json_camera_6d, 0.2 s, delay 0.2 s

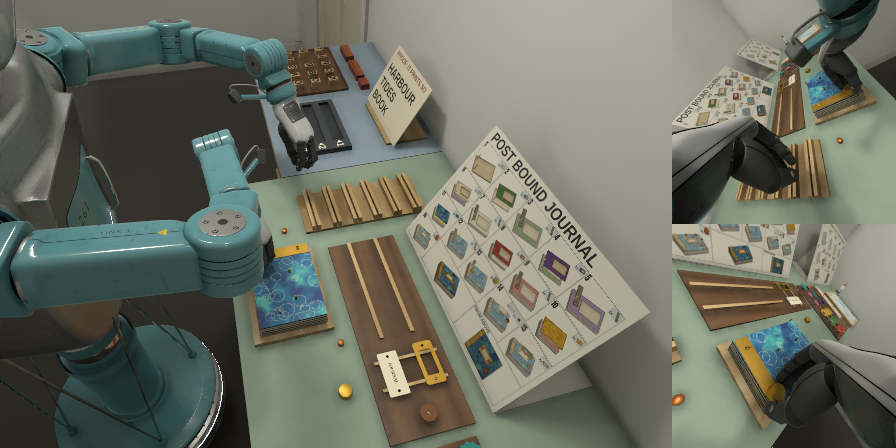R -157 55 915, -8 57 81, 54 72 -45, 31, tips 15 24 124, 21 70 125, 4 70 126. L -83 -135 1001, 0 67 74, -67 -55 49, 5, tips 15 -37 124, 21 -57 126, 4 -57 125. Base. Camera 781, 1 -67 -74
{"right": {"position": [-0.157, 0.055, 0.915], "rotation": [0.840, -0.399, 0.368, 0.537, 0.715, -0.448], "gripper": 0.031, "thumb": [0.015, 0.024, 0.124], "index": [0.021, 0.070, 0.125], "middle": [0.004, 0.070, 0.126]}, "left": {"position": [-0.083, -0.135, 1.001], "rotation": [-0.741, 0.498, -0.451, -0.672, -0.554, 0.492], "gripper": 0.005, "thumb": [0.015, -0.037, 0.124], "index": [0.021, -0.057, 0.126], "middle": [0.004, -0.057, 0.125]}, "base": [0.000, 0.000, 0.000]}

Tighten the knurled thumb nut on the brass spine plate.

{"right": {"position": [-0.156, 0.054, 0.915], "rotation": [0.249, -0.718, 0.650, 0.958, 0.283, -0.055], "gripper": 0.031, "thumb": [0.015, 0.024, 0.124], "index": [0.021, 0.070, 0.125], "middle": [0.004, 0.069, 0.126]}, "left": {"position": [-0.083, -0.135, 1.001], "rotation": [-0.741, 0.498, -0.451, -0.672, -0.554, 0.492], "gripper": 0.004, "thumb": [0.015, -0.037, 0.124], "index": [0.021, -0.057, 0.125], "middle": [0.004, -0.057, 0.125]}, "base": [0.000, 0.000, 0.000]}
